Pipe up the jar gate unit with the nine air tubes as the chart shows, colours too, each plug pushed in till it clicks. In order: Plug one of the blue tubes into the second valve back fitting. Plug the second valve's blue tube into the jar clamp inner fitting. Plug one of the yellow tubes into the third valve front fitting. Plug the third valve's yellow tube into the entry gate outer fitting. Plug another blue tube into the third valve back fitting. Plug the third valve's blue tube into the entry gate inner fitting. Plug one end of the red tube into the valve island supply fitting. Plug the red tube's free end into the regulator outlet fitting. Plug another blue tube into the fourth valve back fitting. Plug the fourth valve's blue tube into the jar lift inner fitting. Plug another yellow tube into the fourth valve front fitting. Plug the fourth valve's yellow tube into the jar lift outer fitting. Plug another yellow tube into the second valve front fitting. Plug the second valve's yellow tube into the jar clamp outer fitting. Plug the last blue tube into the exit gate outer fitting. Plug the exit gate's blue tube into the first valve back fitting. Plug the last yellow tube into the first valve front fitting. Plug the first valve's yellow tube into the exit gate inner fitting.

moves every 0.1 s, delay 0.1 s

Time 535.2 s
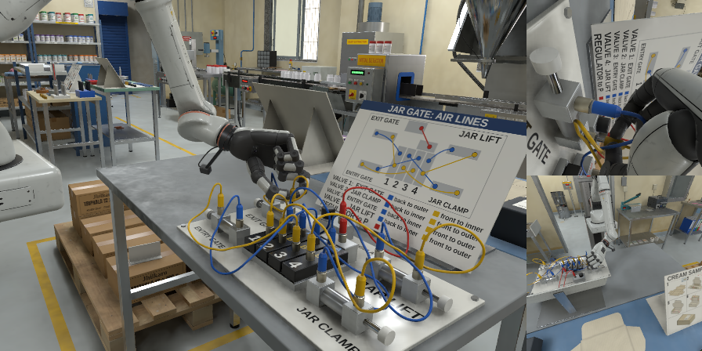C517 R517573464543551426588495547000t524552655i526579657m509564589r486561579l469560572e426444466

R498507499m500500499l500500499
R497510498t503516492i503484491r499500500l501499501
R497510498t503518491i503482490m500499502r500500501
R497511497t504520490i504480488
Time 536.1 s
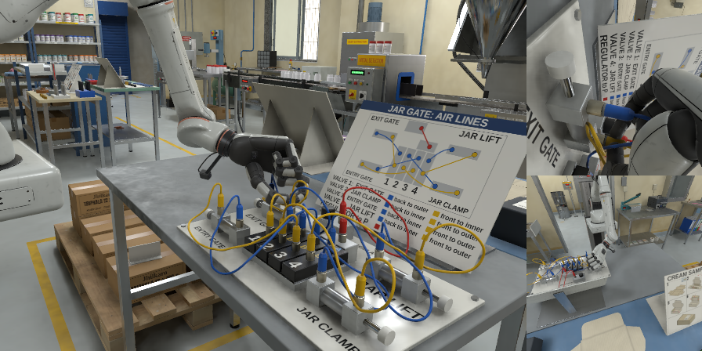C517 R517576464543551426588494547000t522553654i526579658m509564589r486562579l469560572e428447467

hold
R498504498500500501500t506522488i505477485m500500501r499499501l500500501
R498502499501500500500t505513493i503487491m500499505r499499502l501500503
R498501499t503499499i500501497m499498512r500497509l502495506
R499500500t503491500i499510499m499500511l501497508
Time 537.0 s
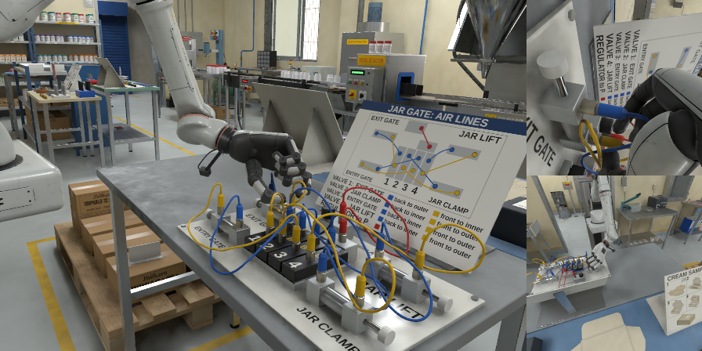C517 R517574464543552426588494547013t525542655i525591657m509563602r486558589l469556581e427445467

R499470500500508501500t499502500m500500502r500500503l501500502
R499471499501515501500t500503500m500499502l500500503
R498474500501518501500r500499502
R497478499501519501500
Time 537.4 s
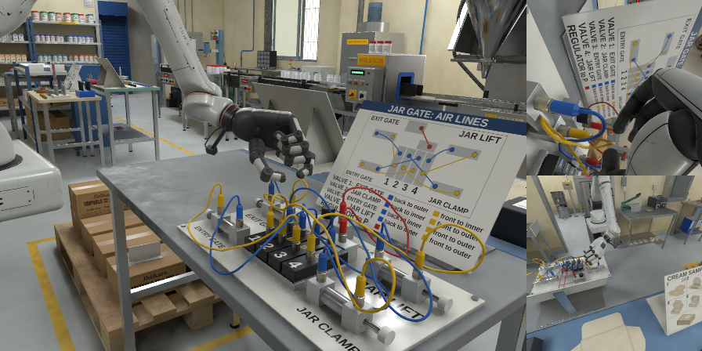C517 R516561464532553421594494533012t524543655i525590657m509562605r486558592l469556584e421439464

R497480499501519501500m500500501r500499501
R498481499501519502500l501500500
R497483498501519502500
R496484498501519501500
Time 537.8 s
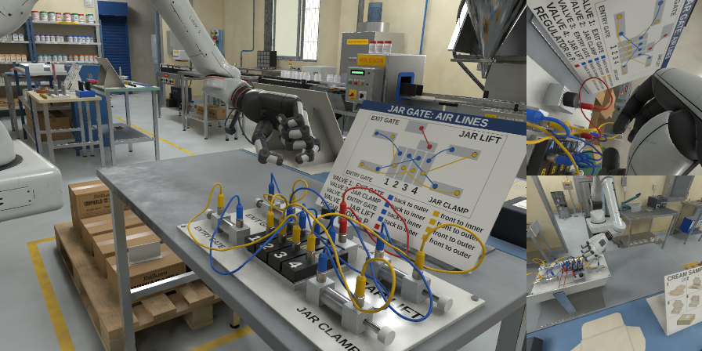C517 R514553463508555417600495506011t525544655i525590657m509561605r486557594l470556585e421439466

R496483499501519501500
R497483500501519501500
R497484501501520501500
R496484503500519502500
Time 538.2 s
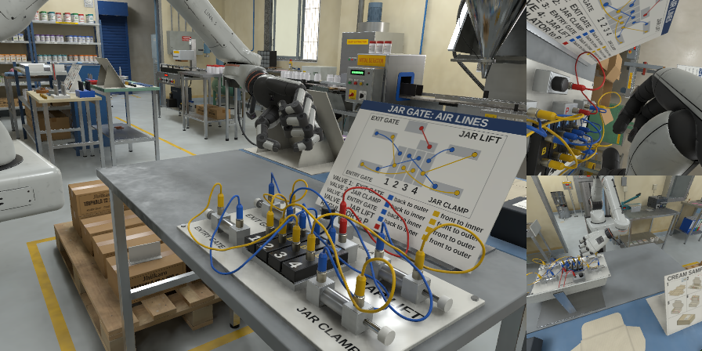C517 R511546463483557419597496477011t525544655i525590657m509561605r486557594l470556585e424443467

R496484506500519502500
R497484508501519501500
R497485511501519501500
R496486514500518502500
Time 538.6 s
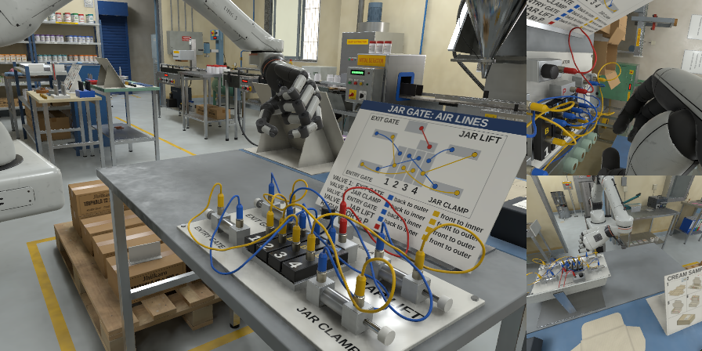C517 R509539467460558429587499451011t525544655i525590657m509561605r486557594l470556585e429450469

R497489514500514502500
R497492511500510501500
R498495505500506501500
hold
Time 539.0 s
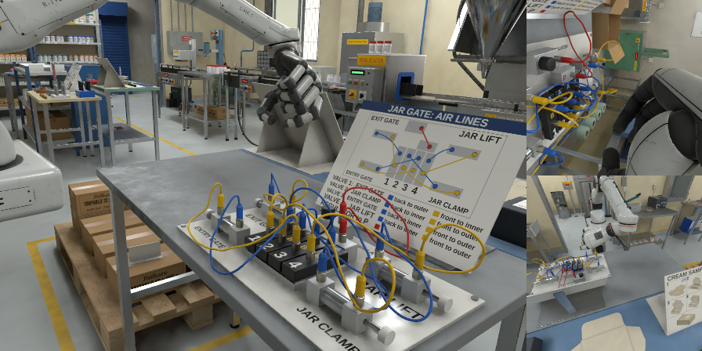C517 R507535474447558438576500435011t525544655i525590657m509561605r486557594l470556585e435460472

hold
hold
hold
hold
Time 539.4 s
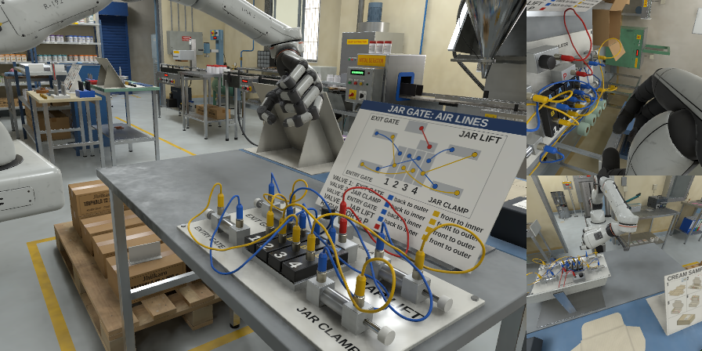C517 R507535474446558439575501434011t525544655i525590657m509561605r486557594l470556585e436462473

hold
hold
hold
hold
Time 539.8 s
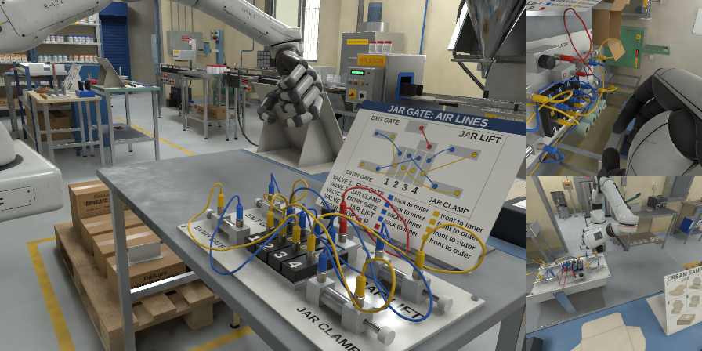C517 R507535474446558439575501434011t525544655i525590657m509561605r486557594l470556585e436462473

hold
hold
hold
hold
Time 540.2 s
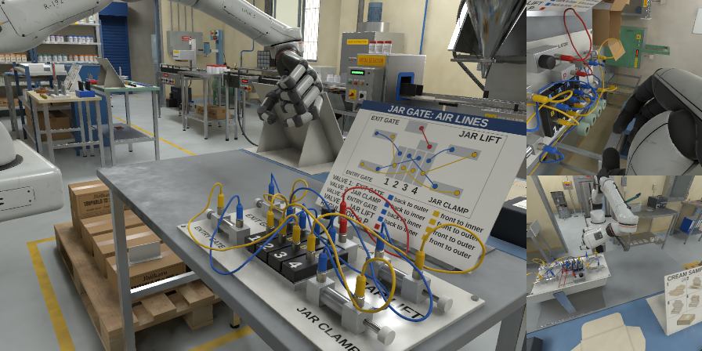C517 R507535474446558439575501434011t525544655i525590657m509561605r486557594l470556585e436462473

done
